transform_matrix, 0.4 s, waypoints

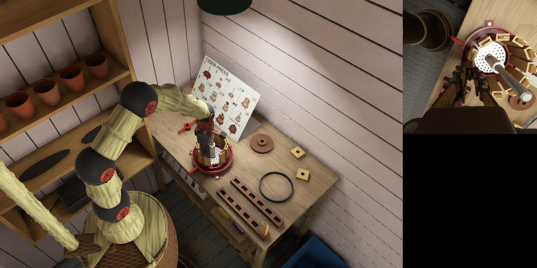R 380 -357 166, 0 0 -100, 91 -42 -1, 13. Base. Camera -498 -314 1442, 61 -2 -79, -9 -99 -5
matrix: 0.423 0.906 -0.004 0.380 0.906 -0.423 0.005 -0.357 0.003 -0.006 -1.000 0.166; gripper: 0.013
base: 0.000 0.000 0.000

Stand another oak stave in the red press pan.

matrix: 0.423 0.906 -0.005 0.379 0.906 -0.423 0.005 -0.357 0.003 -0.007 -1.000 0.159; gripper: 0.000
